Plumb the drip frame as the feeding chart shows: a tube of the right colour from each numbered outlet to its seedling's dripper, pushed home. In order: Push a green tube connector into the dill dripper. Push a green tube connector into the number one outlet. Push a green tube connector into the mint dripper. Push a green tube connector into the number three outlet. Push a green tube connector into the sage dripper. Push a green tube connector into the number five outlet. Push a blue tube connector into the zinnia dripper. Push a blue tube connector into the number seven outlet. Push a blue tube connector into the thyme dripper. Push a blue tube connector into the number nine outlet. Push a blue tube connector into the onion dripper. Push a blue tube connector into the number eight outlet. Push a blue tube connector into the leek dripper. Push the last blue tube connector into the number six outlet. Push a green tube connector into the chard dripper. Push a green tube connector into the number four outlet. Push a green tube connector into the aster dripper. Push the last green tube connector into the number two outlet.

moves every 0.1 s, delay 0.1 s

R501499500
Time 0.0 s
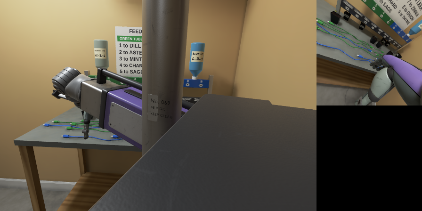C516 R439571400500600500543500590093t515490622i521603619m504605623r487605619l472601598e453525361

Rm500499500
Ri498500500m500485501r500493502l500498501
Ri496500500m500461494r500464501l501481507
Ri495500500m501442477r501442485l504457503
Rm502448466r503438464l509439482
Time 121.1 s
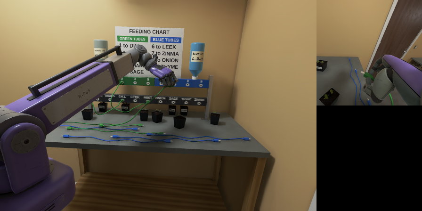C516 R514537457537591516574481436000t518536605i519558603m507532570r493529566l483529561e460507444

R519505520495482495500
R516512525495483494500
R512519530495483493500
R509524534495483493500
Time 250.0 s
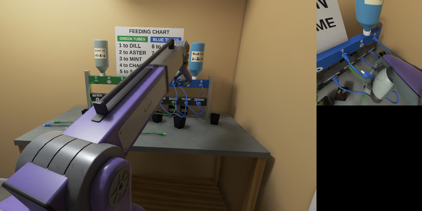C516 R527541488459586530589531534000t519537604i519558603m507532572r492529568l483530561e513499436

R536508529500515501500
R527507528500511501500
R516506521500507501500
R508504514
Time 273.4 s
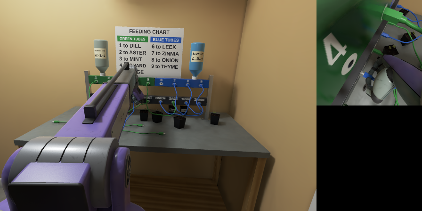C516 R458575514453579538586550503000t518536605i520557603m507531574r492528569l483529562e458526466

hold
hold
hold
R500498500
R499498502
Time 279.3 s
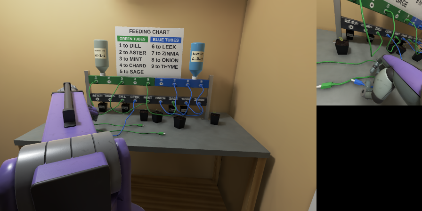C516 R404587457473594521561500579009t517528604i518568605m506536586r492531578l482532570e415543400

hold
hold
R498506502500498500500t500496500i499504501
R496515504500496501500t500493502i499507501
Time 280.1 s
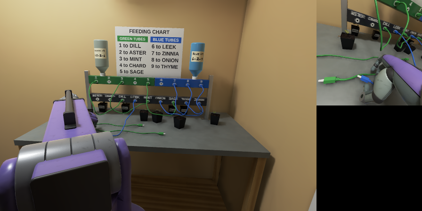C516 R401599460472594519556500583022t517519606i516577605m506536587r492531578l482532570e414551402

R499509500
R500505500
hold
hold
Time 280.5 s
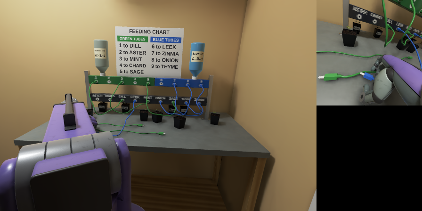C516 R400602460472594519556500583023t517519606i516577605m506536587r492531578l482532570e413555403

Rt500503498i500497500
Rt500504498i500495500
Rt500504498
R500500500t500505499i500495500
Rt500505500
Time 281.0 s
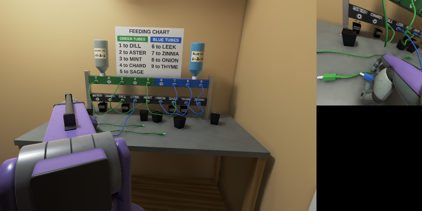C516 R400602460472594519556500583017t517523604i517574605m506536587r492531578l482532570e413555403

Ri501496500
Ri500496500
Ri500496500
Rt500501500i500496500
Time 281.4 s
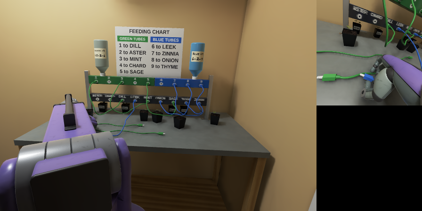C516 R400602460472594519556500583010t517527604i517570605m506536587r492531578l482532570e413555403

Rt500502500i500496500
Rt500503500i500496500
Ri501496500
Rt501503500i501495500
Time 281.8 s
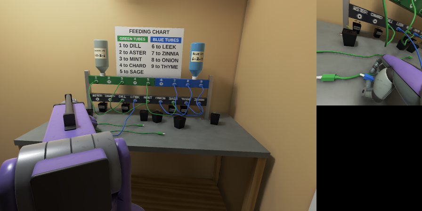C516 R400602460472594519556500583006t517529604i518566605m506536587r492531578l482532570e413555403

Ri501495499
Rt500498500i500495499
Ri501495499
Ri501495499
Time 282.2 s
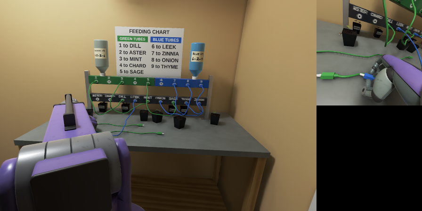C516 R400602460472594519556500583003t518530604i519561604m506536587r492531578l482532570e413555403

Ri501495499
Ri500495498
Ri500499499
Rt501509497i501492495m500500498r500499498l501500499
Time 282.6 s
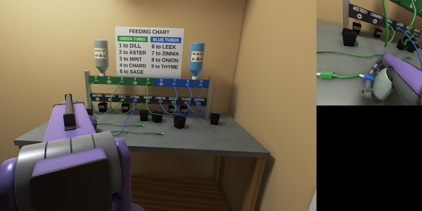C516 R400602460472594519556500583003t517528604i519556604m506536587r492531578l482532570e413555403

Rt502518492i503486489m500498496r500499496l501499496
Rt503523488i505481485m500498496l502499496
Rt502522488i505481484m500498496r500499496l502499496
Ri505480484m500498496r500499496l502500496
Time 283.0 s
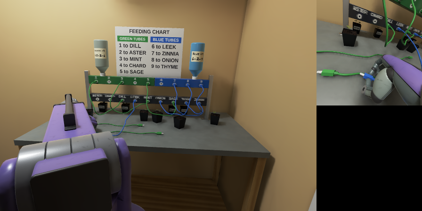C516 R400602460472594519556500583000t518533604i519556603m506534583r492530575l483531567e413555403

Rt502521487m500499496r500499496l501499496
R501500500t502519488i505481485m500499496r500499496l501499496
Rt501516489i504483487m500499496r500499496l500499496
Rt500513492i503485490m500499496r500499496l500500498
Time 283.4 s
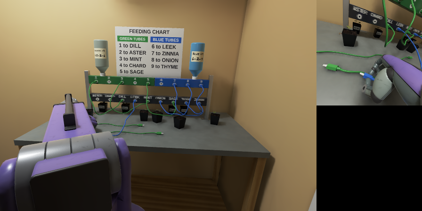C516 R400602460472594519556500583000t519534605i519557604m506533578r492529571l484530562e413555403

Rt500510494i503488492
Rt499506495i502490494m500501499r500501498l500501502
Rt499504497i502492496m500501502r500501500l500501504
Rm500501504r500501502l500501505
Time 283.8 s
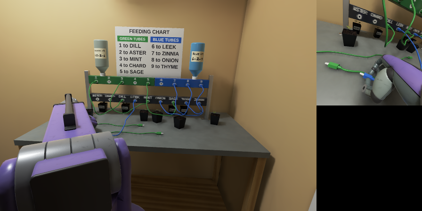C516 R400602460472594519556500583000t519534606i519557605m506533575r492529569l483531560e413555403

Ri501492495m500501505r499501503l500501505
hold
Rm500501503r500500501
Rl500500502
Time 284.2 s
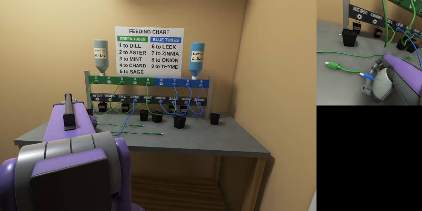C516 R400602460472594519556500583000t519534606i519558605m506534580r491530573l483531565e413555403

hold
hold
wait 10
R501500500497500502500t499503497i501493496m500500501r499500500l501500502
R501500500495500504500t499501498i500498498m500501503r499501502l500501502
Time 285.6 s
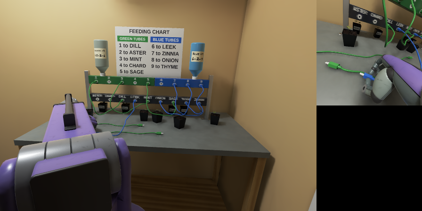C516 R400602460472594519556500583000t519534605i519558605m506534582r492530573l482531566e413555403

R501500500494500505500t499499499i499504499r500501503l500501504
R501500499494500505500t499498500i499506500m500501503r500501503l500501502
R501500500496500503500t499498500i499506501m500501503l500501502
R501499500t499498499i499505501r500500501l500501502
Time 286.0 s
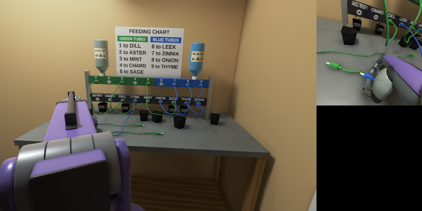C516 R399602460466593512556510582000t518533605i519561604m507535584r492531576l482532568e415553406

Ri500502501r500500501
Rt500500499
hold
Rt500502500i500499500
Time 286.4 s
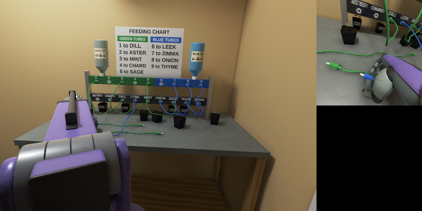C516 R400602460466593510556512582005t517531604i518565605m507536587r492531578l482533570e415552407

Rt500505500i500495499
hold
Ri500495499
Rt500498500i501495499
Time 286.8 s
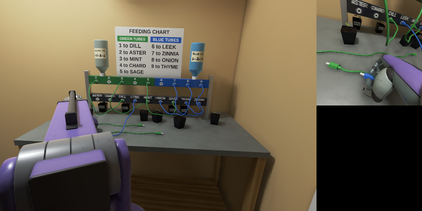C516 R400602460466593510556512582000t517534604i518562605m507536587r492531578l482533570e415552407

hold
Rt501504497i501495497r500500499l501500500
Rt501514493i502489493m500499497r500499496l501499497
Rt503522488i504483487m500498496
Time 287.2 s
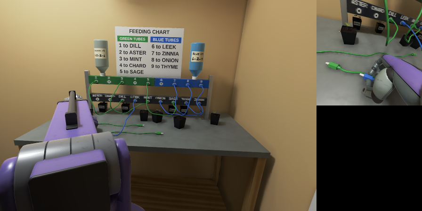C516 R400602460466593510556512582001t517532604i519559604m507536587r492531578l482533570e415552407

Rt503523486i505481485m500498496r500499496l502499496
Rm500498496r500499496l502500496
Rm500498496r500499496l502500496
Rm500499496r500499496l501499496
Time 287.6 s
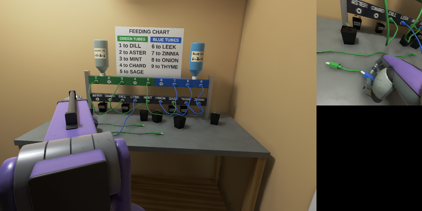C516 R400602460466593510556512582000t519535604i519558604m507534582r492530574l483531565e415552407

Ri505481485m500499496r500499496l500499496
Rm500499496r500499496l500499496
Rt502521485m500499496r500499496
Rm500499496r500499496l501500497
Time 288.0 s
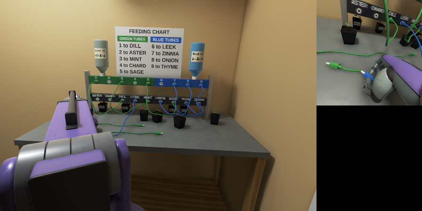C516 R400602460466593510556511582000t519536604i519558604m507532577r492529570l483531560e415552407

Rt501521485m500499496r500500496l502499504
hold
hold
Rl501500504
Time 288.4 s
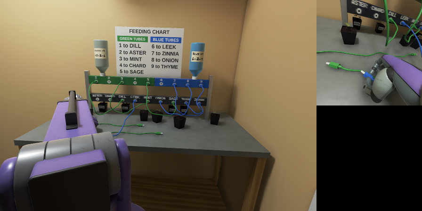C516 R400602460466593510556511582000t519536604i519558604m507531573r492528568l484529560e415552407

hold
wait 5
R504493497
R509485496500502500500
R518475496501505500500
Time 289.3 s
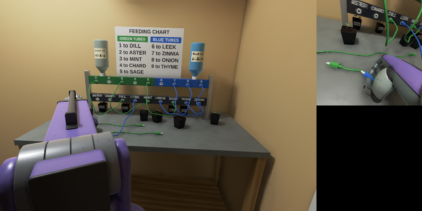C516 R400601459466593510556512582000t519536605i519559604m507531572r493528568l484529561e416551407

R525468497501507499500
R532464499501509498500
R537462502502510497500
R539462504502511496500
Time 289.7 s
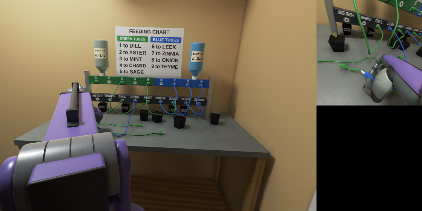C516 R410589459468594515564510576000t519537605i519558604m507531572r493528568l484529561e421542405

R541463506502512496500
R541464507502512495500
R542465508502511495500
R542466510502511495500
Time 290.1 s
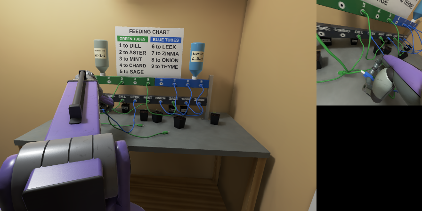C516 R427573462476595522576504565000t519537605i519558604m507531572r493529568l484529561e429530407

R544467511502511495500l500500503
R544469512501511495500
R544471513501510494500
R545472515502510494500
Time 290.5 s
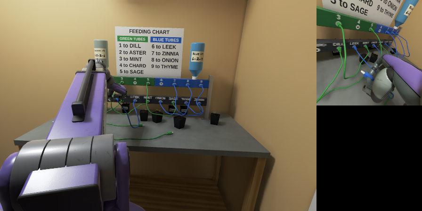C516 R445559467486595527585498552000t519537605i519557603m507531572r492529567l482529562e437520413

R545475516502510494500
R547476518502510493500
R547479520502510493500
R546483521502511493500
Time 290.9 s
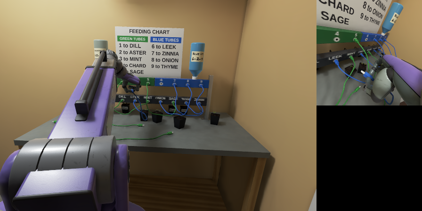C516 R465548475498595530591489540000t519537605i519557603m507531572r492529566l482528563e446512422

R546485523501512492500
R546488525501513492500
R546492527501515492500
R543498531501515492500
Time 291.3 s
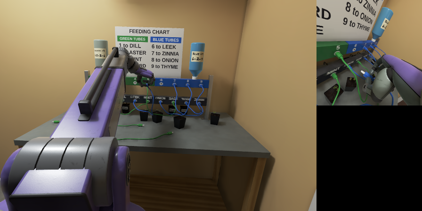C516 R485542486513594531595479523000t519537605i519557603m507531572r492529566l482528563e454509436

R538503535500514492500
R528508534500510493500
R518511530501506495500
R509510522501503497500
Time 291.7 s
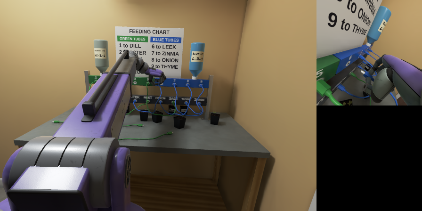C516 R501543500528592527595470505000t519537605i519557603m507531572r492529566l482528563e461512457

R504507514501501498500
R502503506
hold
hold
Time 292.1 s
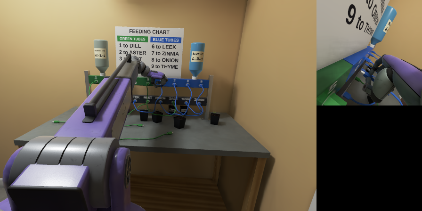C516 R503546507532591527594466502000t519537605i519557603m507531572r492529566l482528563e462516465

hold
hold
hold
R500499498
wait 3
R500498500
R500497502499499500500
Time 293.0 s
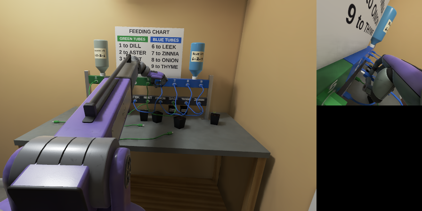C516 R503546507532591527594466502000t519537605i519557603m507531572r492529566l482528563e462516465

R500497504498499500500
R501497504498499499500
R501497504498498499500
R500498504
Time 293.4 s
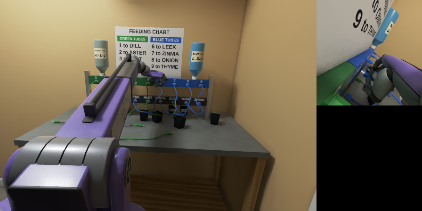C516 R503546509532591525594466504000t519537605i519557603m507531572r492529566l482528563e461515467

R500498503
R501499503
R501499503
R501499503
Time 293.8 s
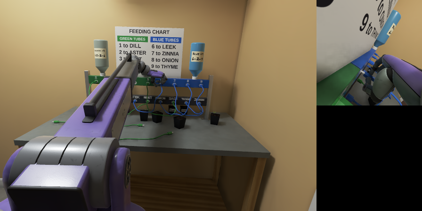C516 R503546511532591525594466506000t519537605i519557603m507531572r492529566l482528563e461515469

R501499503
hold
R500499499
hold
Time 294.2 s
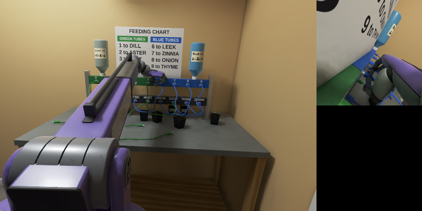C516 R503545512532591525594466506000t518537605i519557603m507531572r492529566l482528563e462515470

hold
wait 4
R499499501
R498499503
R498499505
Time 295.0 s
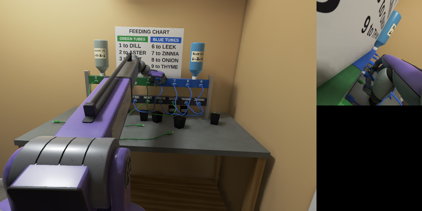C516 R503545512532591525594466505000t518537605i519558603m507531572r492529566l482528563e461515470

R498500506
R498500507
R498501508
R498501509
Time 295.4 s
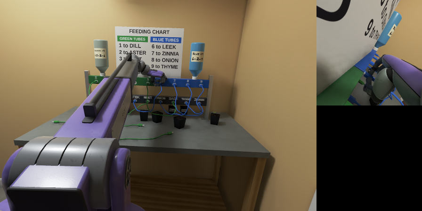C516 R503545513532591525594466505000t517537605i519558603m507531572r492529566l482528563e461515472

R498502509
R498502507
hold
R498502506
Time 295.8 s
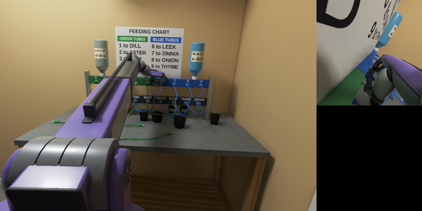C516 R503545515532591525594466505000t516537605i519558603m507531572r492529566l482528563e461515473

hold
Rt503516489i503485489
R499501502500500500500t501506497i501495497r500500499l501500500
R500500498t500499500i500501500r500500499l501500500
R500500497r499500500l501500500
R500499498t500498500r499500500l500500501
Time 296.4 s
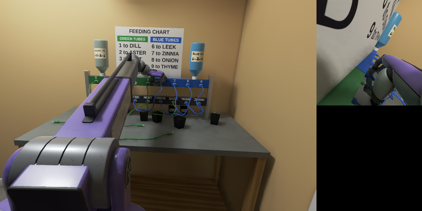C516 R502545514532591526594466504000t517537605i519560604m507531572r493529566l482528563e461515472

R500497498i499500500r499500500l500500501
R499495498t500496501i500502500r501500500
R498492496t500494500i499506501m500501503r500500503l501501502
R497490495t500493499i499507501m500501506r500500505
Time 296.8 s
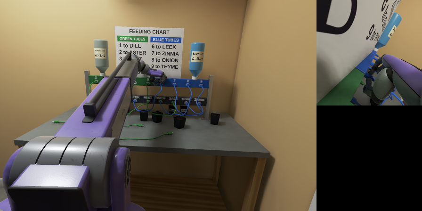C516 R502544514532591525594466505000t517534605i518562604m507531572r493529567l481528563e461514472

R498492496t501495499i499505501m500504511r499502508l500503505
Rr499502507l501502504
R501498499
Rm499501503r499501503l501501502
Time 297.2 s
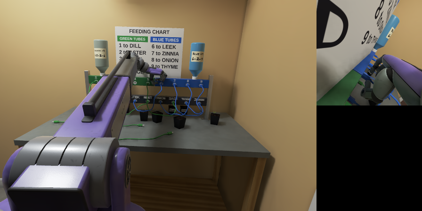C516 R501542513532591525594466505008t517528604i518568605m507535583r492530575l482530568e460512471

Rm499501503r500501502
hold
R499496494500500501500m500501502r500500501l500501501
R497490486500500502500
R492485478501498503500m500501501l500501501
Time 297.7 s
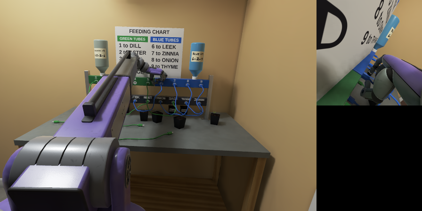C516 R501541513532592525594466505009t518528604i518568605m506535586r492531577l482531569e460511471

R485484471501495503500
R475487468501491504500
R465492468502488504500
R459500471502487504500
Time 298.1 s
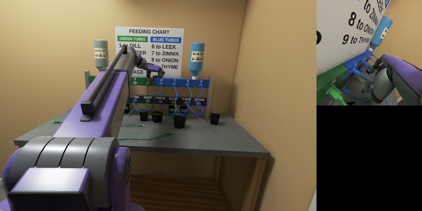C516 R494536502525593528595470511009t518528604i518568605m506536587r491531578l481532570e457505457

R455505474502488504500
R454509476502490504500
R455511476503492504500
R456514476503493504500
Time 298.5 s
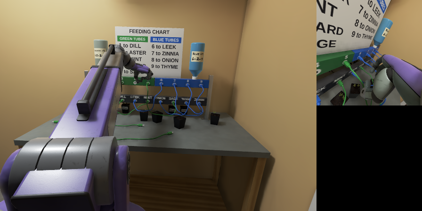C516 R473538489514592535593475528010t518528604i517568605m506536587r491531578l481532570e443508434

R456516476502494504500
R457519477501494505500
R458522478501493505500
R460524479501493505500
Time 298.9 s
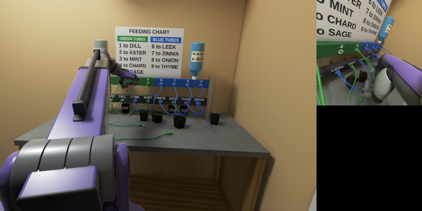C516 R456544480507592539591479535010t518528604i518568605m506536587r491531578l481532570e435513424

R460526481501492506500
R461529482500490507500
R462531483500488507500
R464533485499488506500
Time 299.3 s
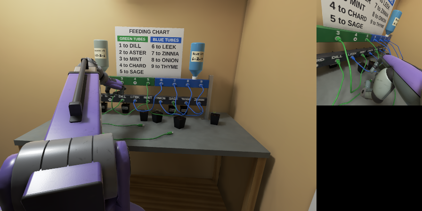C516 R439556472495591541588485545010t518528604i518568605m506536587r491531578l481532570e427522413

R465534487499488506500
R465535489498487507500
R465536491498486507500
R469535494498488506500
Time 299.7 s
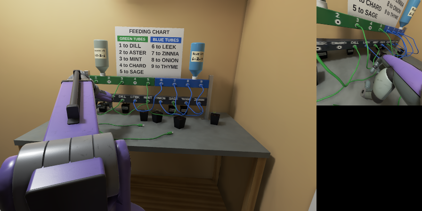C516 R423571465480591537579493561010t518528604i518568605m506536587r491531578l481532570e423533404

R473531497498490505500
R479525501499492503500
R486519504499495502500
R492512504
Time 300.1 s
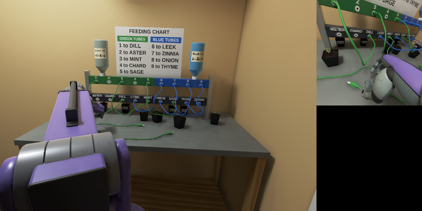C516 R410584463469590531570499572010t518528604i518568605m506536587r491531578l481532570e419543403

hold
hold
R501499499
hold
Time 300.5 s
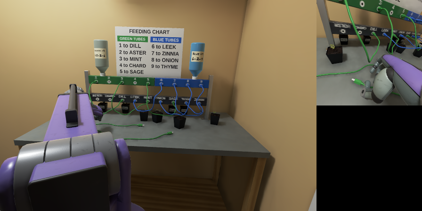C516 R408588465468590530568500573010t518528604i518568605m506536587r491531578l481532570e418545404

hold
hold
R501499500
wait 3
R498506502500501500500
R495514505500502500500
R491524509500502500500
R489528511500502500500
